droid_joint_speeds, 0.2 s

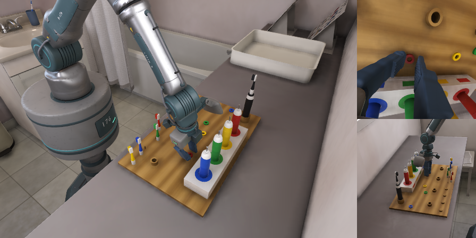R joints 17 42 106 26 33 -13, 569 -101 34, 10 22 -97, 41 88 24, 24. Torso joints 189. Camera 666 -603 616, -21 73 -65, 96 28 0

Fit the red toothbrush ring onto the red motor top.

[0.00, 0.07, 0.00, 0.05, -0.06, -0.05, 0.74, 0.000]
